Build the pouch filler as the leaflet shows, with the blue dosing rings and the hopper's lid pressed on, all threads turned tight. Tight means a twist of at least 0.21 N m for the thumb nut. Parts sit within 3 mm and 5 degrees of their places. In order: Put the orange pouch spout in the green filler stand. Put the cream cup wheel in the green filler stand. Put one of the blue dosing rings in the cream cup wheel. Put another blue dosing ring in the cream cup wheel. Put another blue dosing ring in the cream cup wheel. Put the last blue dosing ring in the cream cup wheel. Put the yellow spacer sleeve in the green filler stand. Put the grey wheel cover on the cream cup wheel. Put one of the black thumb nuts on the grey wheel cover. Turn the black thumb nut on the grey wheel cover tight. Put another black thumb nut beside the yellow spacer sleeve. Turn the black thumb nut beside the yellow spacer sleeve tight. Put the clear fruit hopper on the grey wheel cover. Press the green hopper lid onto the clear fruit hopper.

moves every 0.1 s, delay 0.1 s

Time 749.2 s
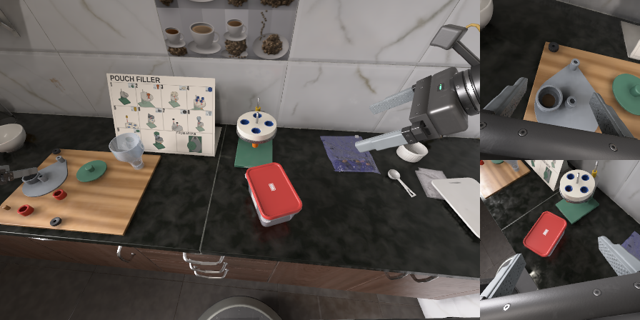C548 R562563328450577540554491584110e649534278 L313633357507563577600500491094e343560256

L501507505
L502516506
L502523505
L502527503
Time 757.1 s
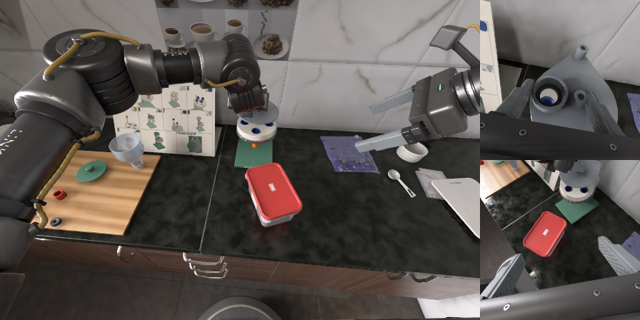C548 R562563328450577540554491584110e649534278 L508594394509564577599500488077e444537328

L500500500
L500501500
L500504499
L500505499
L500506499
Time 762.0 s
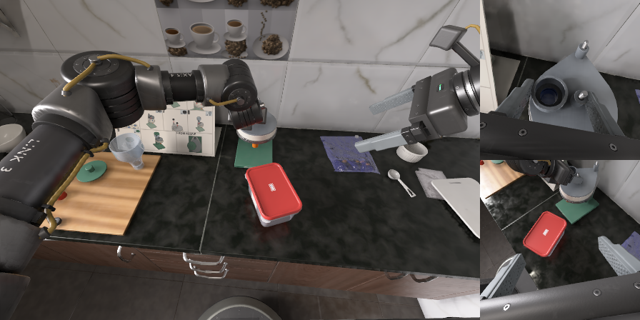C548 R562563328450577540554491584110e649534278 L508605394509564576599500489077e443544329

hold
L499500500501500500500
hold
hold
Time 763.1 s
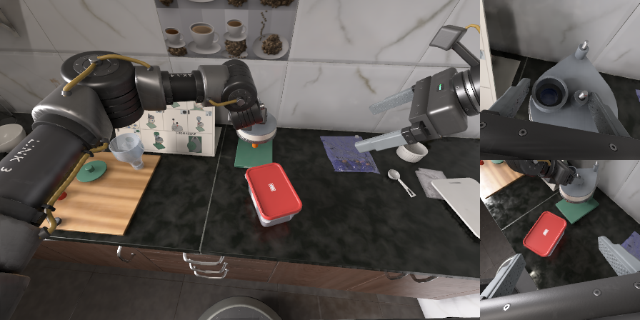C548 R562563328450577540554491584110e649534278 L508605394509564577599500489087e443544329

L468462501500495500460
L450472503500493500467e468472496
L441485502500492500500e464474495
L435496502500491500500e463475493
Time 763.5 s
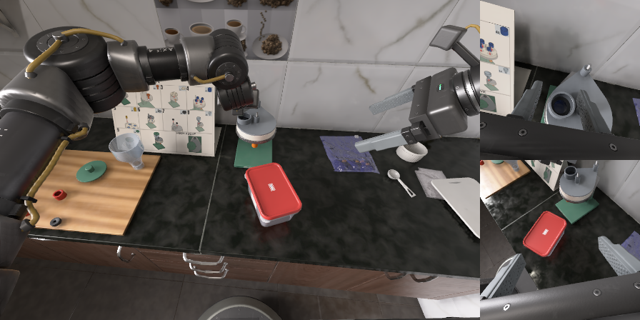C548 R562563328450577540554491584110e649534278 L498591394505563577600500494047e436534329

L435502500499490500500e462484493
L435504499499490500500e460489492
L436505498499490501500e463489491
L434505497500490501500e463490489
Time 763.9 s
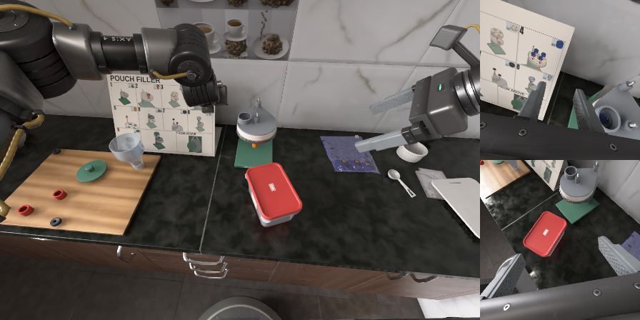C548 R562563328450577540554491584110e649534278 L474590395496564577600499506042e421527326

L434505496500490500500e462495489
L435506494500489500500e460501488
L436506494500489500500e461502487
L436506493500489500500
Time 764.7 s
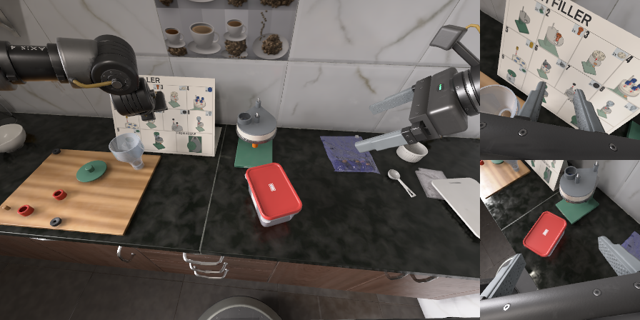C548 R562563328450577540554491584110e649534278 L425595390475564573595500532042e391527315

L436507486500489501500e466504478
L437507485500489501500
L438506485500489500500
L438507483500489500500
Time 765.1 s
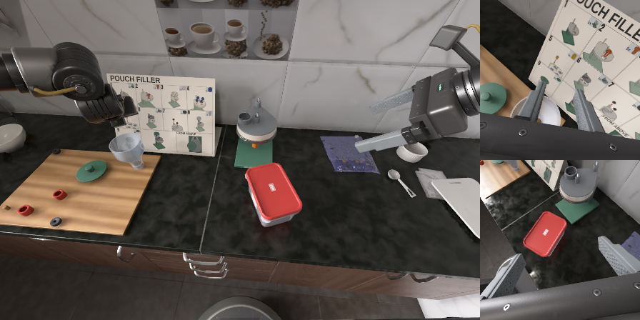C548 R562563328450577540554491584110e649534278 L400597385465564569589500546042e378529307

L438507482500490500500
L439508480500490500500e471507471
L439509479500489500500
L439510478500489500500
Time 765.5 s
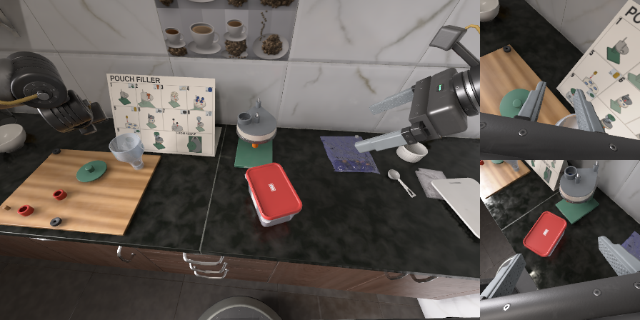C548 R562563328450577540553491584110e649534278 L377600378456564563582500557042e365533296

L441510478500490500500
L441511476500490500500
L441511475500490500500
L441512474500490500500
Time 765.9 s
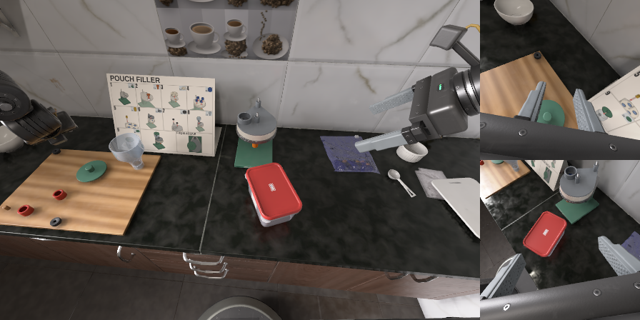C548 R562563328450577540554491584110e649534278 L354604370448564556573500568042e355537284

L442511473500490500500
L444512472500490500500
L444512471500490501500
L444512470500490501500
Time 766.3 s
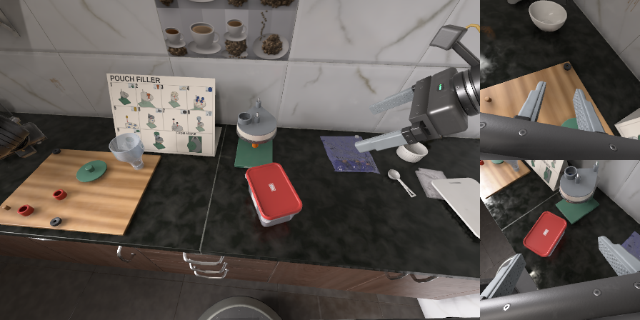C548 R562563328450577540554491584110e649534278 L332608360441565549564500577042e348543272

L445512469500490500500
L446512468500491500500
L446512467500491500500
L447512466500491500500
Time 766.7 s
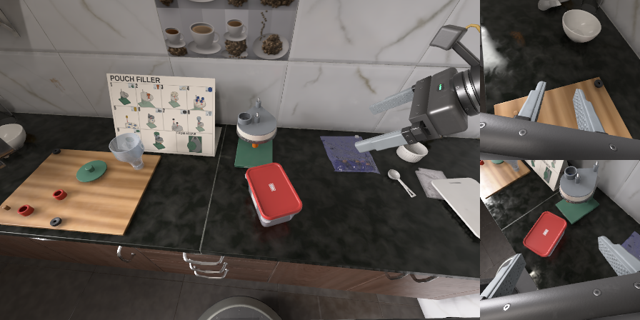C548 R562563328450577540554491584110e649534278 L311613348435564541553500585042e344548261

L447513465500491500500
L448513464500491500500
L449513464500491500500
L450513463500491500500
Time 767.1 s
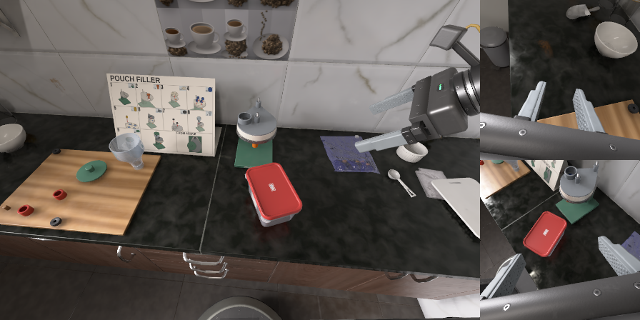C548 R562563328450577540554491584110e649534278 L290618335431565532543500590042e342551253

L451514463500492500500
L452517462500492500500
L454520463500492501500
L463522470501494501500
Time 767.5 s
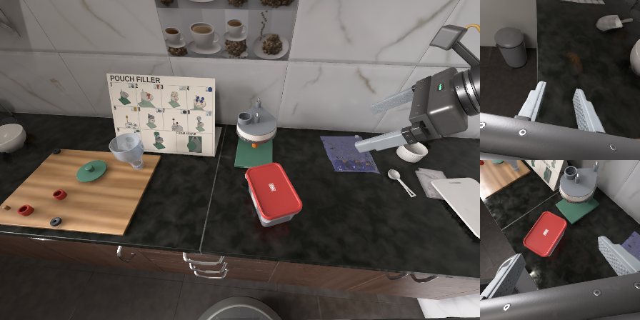C548 R562563328450577540554491584110e649534278 L269625319428565523531500595042e341554249

L474523478500496500500
L487515489500498500500
hold
hold
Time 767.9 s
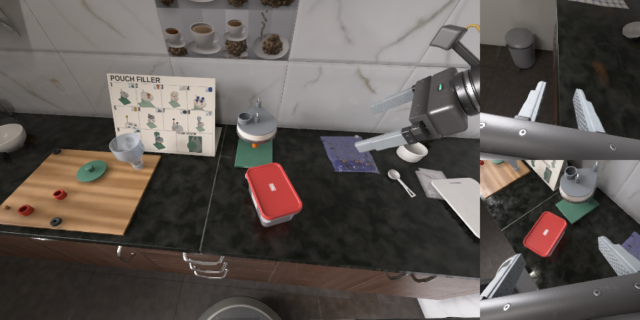C548 R563563328450577540554491584110e649534278 L260632311426565520526500597042e342556251

L501500500
hold
B500500496
B500500484
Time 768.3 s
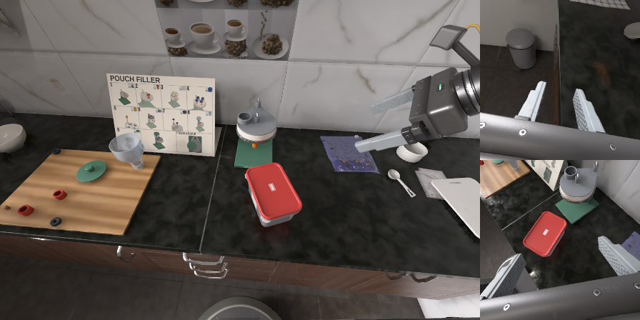C548 R562563328450577540554491584110e649534278 L260632311426565520526500597042e342556252

B500500466
R502500500 L503499503 B500500449
B500500438
R503500499 L503498503 B500500431
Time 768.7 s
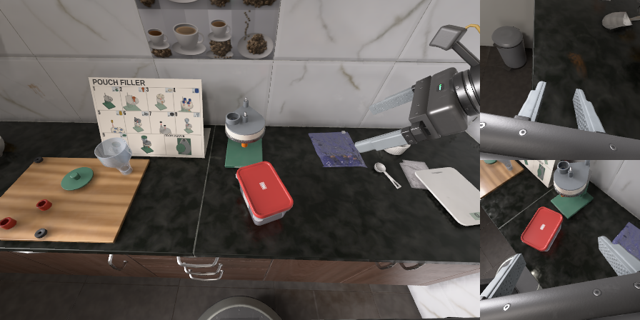C548 R563563328450577540554491584110e650534278 L260633311426565520526500597042e342556252

R502500499 B500500429
B500500434
B500500442
R499500500 B500500455
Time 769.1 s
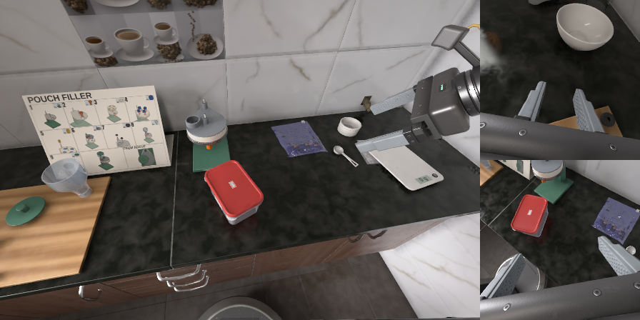C548 R563563328450577540554491584110e649534277 L260632312426565520526500597042e342556252

L499500499 B500500471
R498500500 L498501498
L498501496
hold
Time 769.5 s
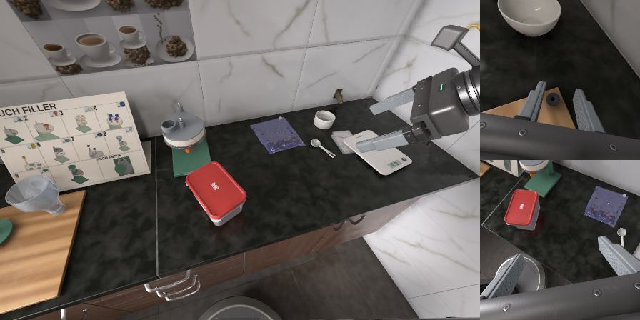C548 R563563328450577540554491584110e649534278 L260632312426564519526500597042e342556252

hold
hold
R501500501
hold
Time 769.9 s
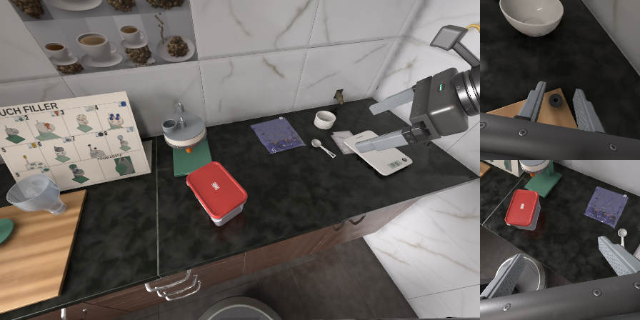C548 R563563328450577540554491584110e649534278 L260632311426565520526500597042e342556252

hold
hold
hold
hold
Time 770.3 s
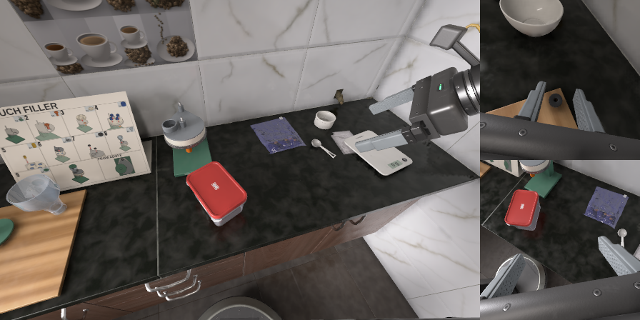C548 R563563328450577540554491584110e649534278 L260632311426565520526500597042e342556251

L498503501
L496509502
L494519503500499500500
L495526503
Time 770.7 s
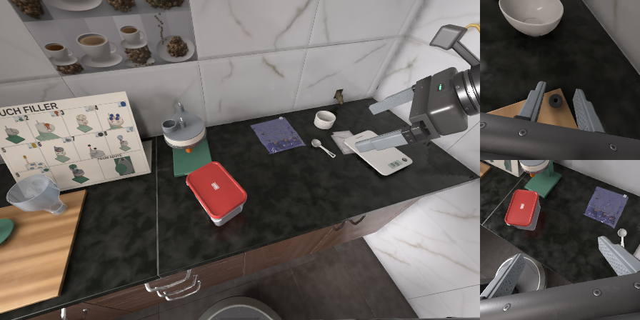C548 R562563328450577540554491584110e649534278 L259633312426565520526500597042e342557253

L497530502
L500529500
L501522499
L500513499
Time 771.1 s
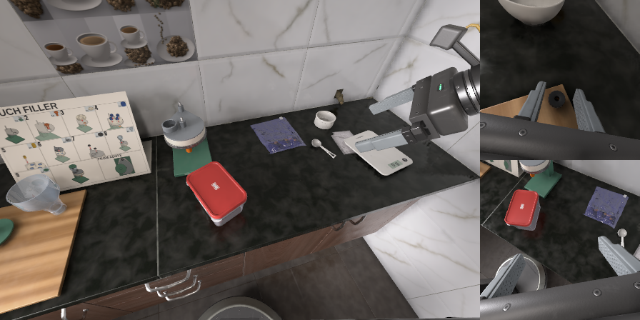C548 R562563328450577540554491584110e649534278 L258644312426565519525500597042e345563261

L500505500
hold
hold
L500500500500500500460
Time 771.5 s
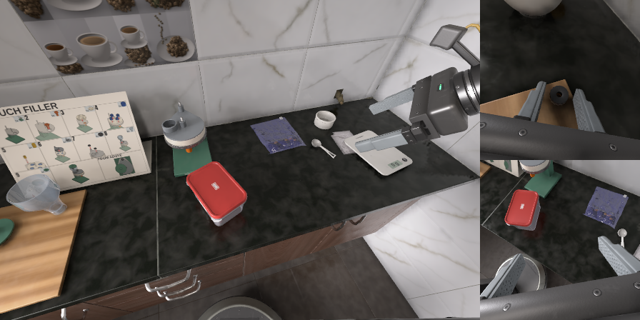C548 R562563328450577540554491584110e649534278 L258647312426565519525500597042e345565263

L500500499500500500460
L500500500500500500462
hold
hold
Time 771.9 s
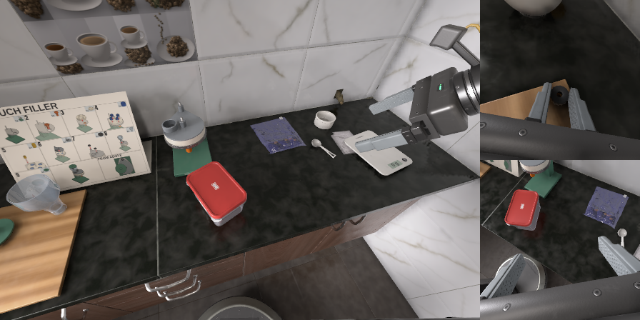C548 R562563328450577540554491584110e649534278 L258648312426565519525500597026e346565263

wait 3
L500496499
L501491500
L505482501500501500500
L512475504500502500500
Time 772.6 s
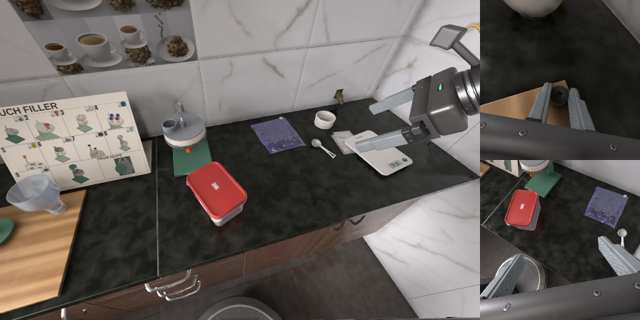C548 R562563328450577540554491584110e649534278 L258646312426564519525500597026e345564262

L522468508500504500500
L532464512500506500500
L541462515500508500500
L546462517500509500500
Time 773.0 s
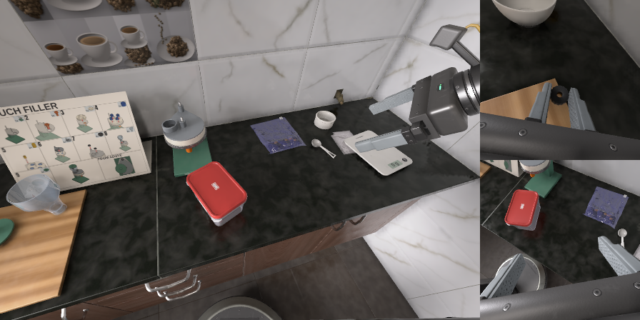C548 R562563328450577540554491584110e649534278 L266635315427564522529500596026e342557252

L549464518500510500500
L549465519500510500500
L550466519500510500500
L551467520500510499500
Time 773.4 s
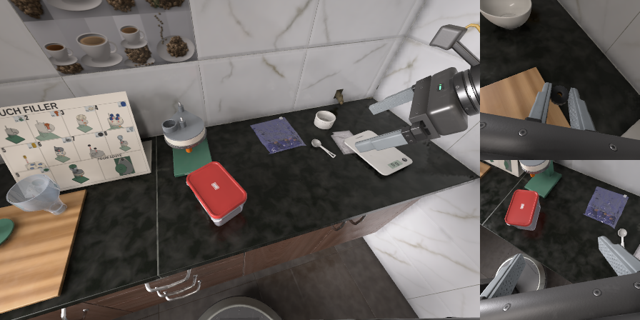C548 R562563328450577540554491584110e649534278 L283621321430564531541500591026e341555240

L552468520500511499500
L553470520500511500500
L554474520500512500500
L556477521499512500500
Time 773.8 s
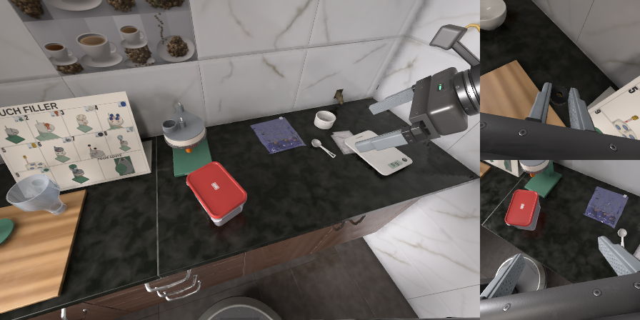C548 R562563328450577540554491584110e649534278 L303609329435564541553500585026e340553238

L558480522499513499500
L559482522499513499500
L559486522500514499500
L561489522500514500500
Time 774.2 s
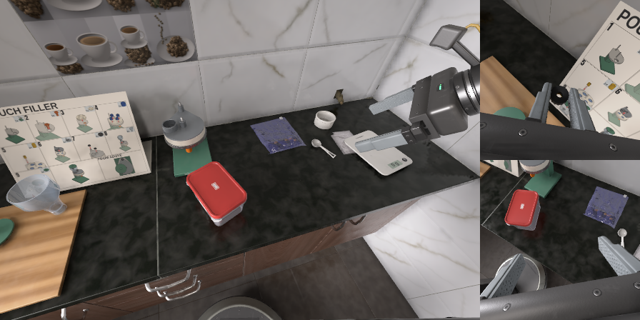C548 R562563328450577540554491584110e649534278 L324601336443564551567500574026e341551244

L561492522500514500500e506489530
L562493523499515500500
L561493522499515499500
L562493521499516499500
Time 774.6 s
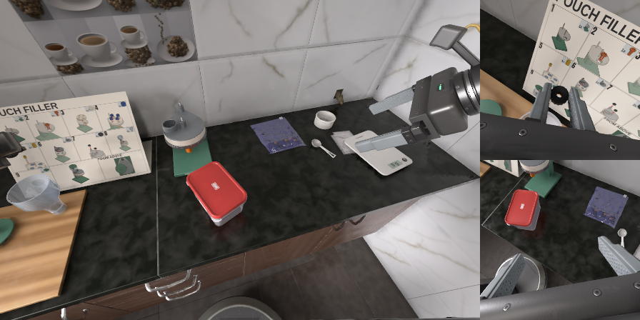C548 R562563328450577540554491584110e649534278 L347597345453564561579501561026e343548255

L562493521500516500500e511485532
L562494521500516500500e514478534
L561493521500516500500e516476534
L561493521500516499500e517481533
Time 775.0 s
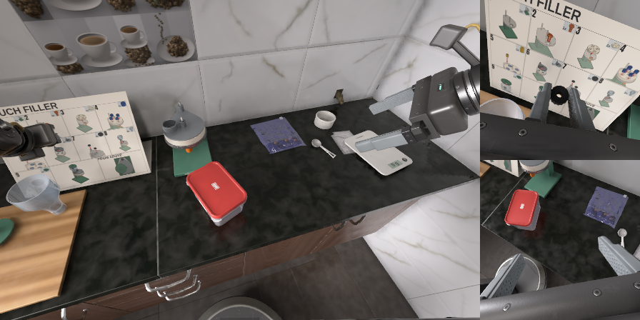C548 R562563328450577540554491584110e649534278 L371594353467564569590501543026e347542268

L562494521500516499500e519484534
L562495520500516499500
L562494520500517500500
L562495520500517500500
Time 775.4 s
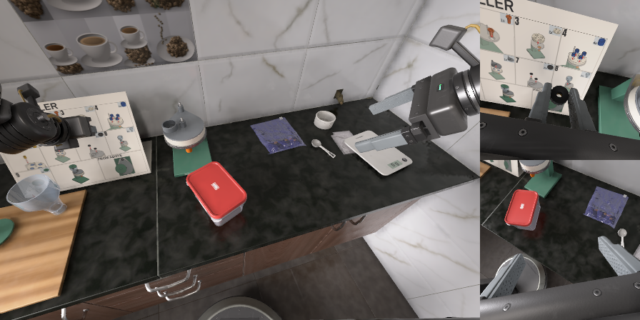C548 R562563328450577540554491584110e649534278 L394592361482565574597500523026e354535281

L563495520500517500500
L562495520500516500500
L562495519500516500500
L562497519500516499500
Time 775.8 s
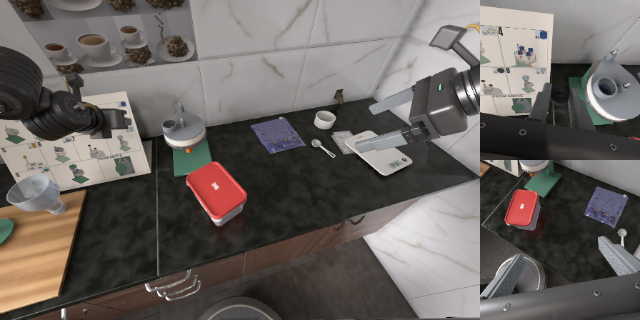C548 R562563328450577540554491584110e649534278 L418590369498565576600501502026e363533294

L560500518500515499500
L555503517500514499500
L546507514501512500500
L535510511501509500500e517507516
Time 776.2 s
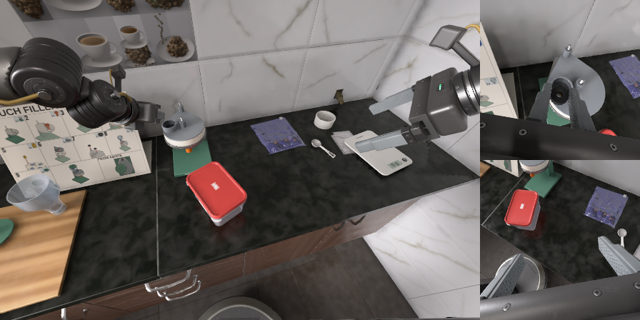C548 R562563328450577540554491584110e649534278 L440590376513565575598500482026e373534305

L520511506500505500500
L508509502
L501506500
hold
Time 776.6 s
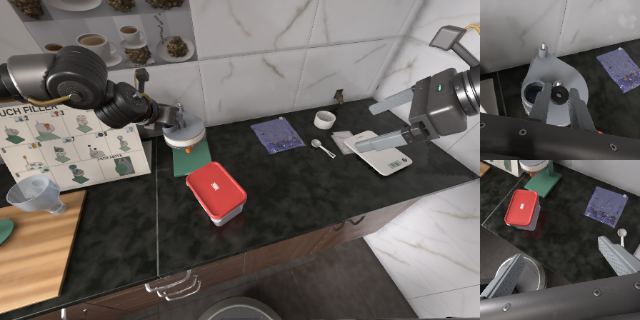C548 R562563328450577540554491584110e649534278 L450594379519565573597500474026e378536309

hold
hold
hold
L500499501
L501500503
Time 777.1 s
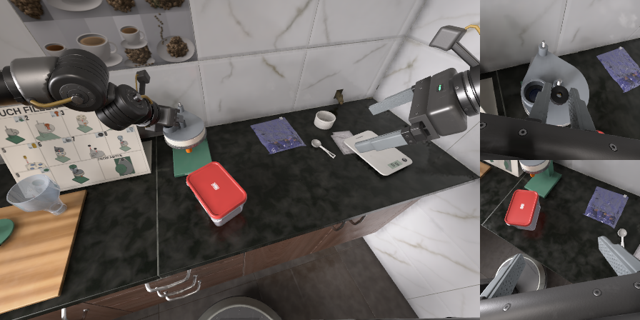C548 R562563328450577540554491584110e649534278 L450595379519565573597500474026e378537310

L502500505
L502501506
L502500507
L501500506501500500500
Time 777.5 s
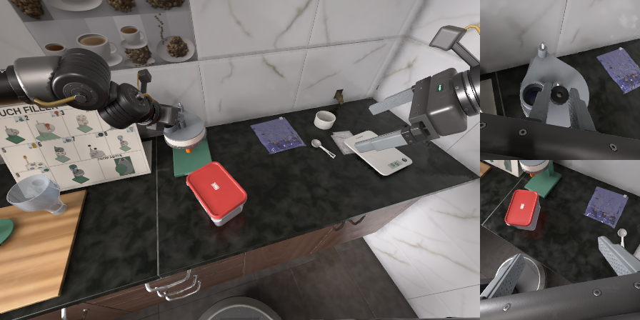C548 R562563328450577540554491584110e649534278 L451595380519565573597500474026e379537310

L502500506
L501501506
L502501506
L501501506
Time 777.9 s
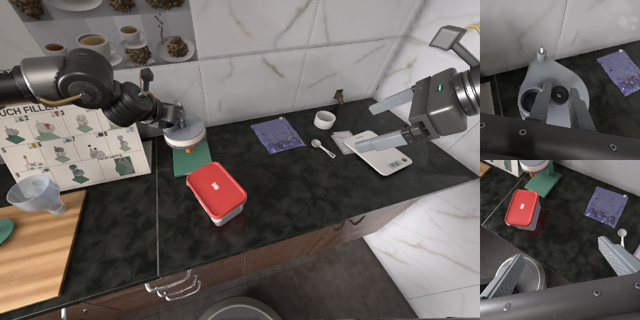C548 R562563328450577540554491584110e649534278 L451595383519565574597501474026e380538311

L502500506
L501500506
L501501506
L501503504
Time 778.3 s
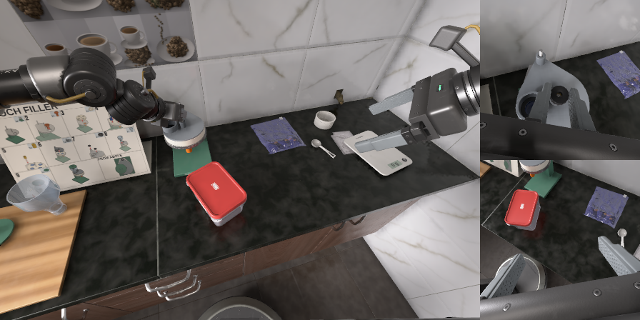C548 R562563328450577540554491584110e649534278 L452595385519565574597501474026e381538312

L501504502
L500505501
L500506500
L500507500
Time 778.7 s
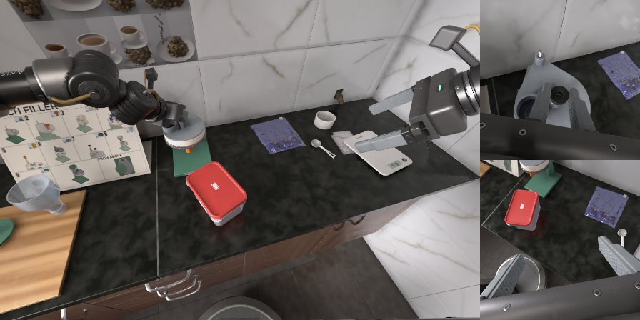C548 R562563328450577540554491584110e649534278 L452597386519565574597501474026e381540312

L500506499
hold
hold
L500500499
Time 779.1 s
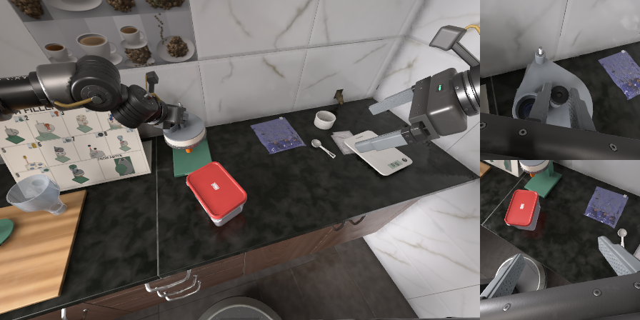C548 R562563328450577540554491584110e649534278 L452599386519564574597500474026e381541312

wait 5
L500500499500501500511
hold
hold
L500499500
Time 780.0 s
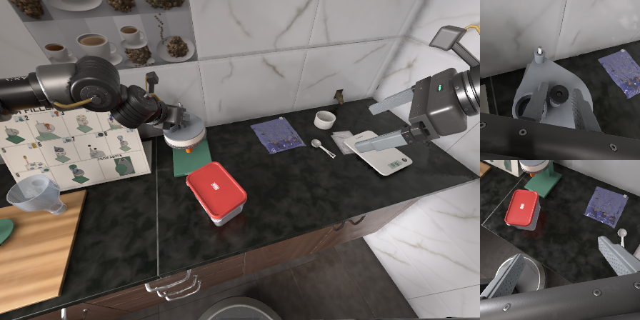C548 R562563328450577540554491584110e649534278 L452599386520564574596500474037e381541312

L500499500497499501500
L500500501493499502500
L500501501488500503500
L500502500483500504500
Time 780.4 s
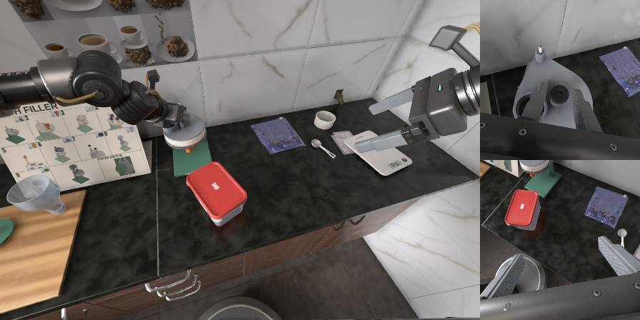C548 R562563328450577540554491584110e649534278 L452599386518569570597501474037e383540313

L500502499481500505500
L500502499479500506500
L500503499479500506500
L500502498479500506500
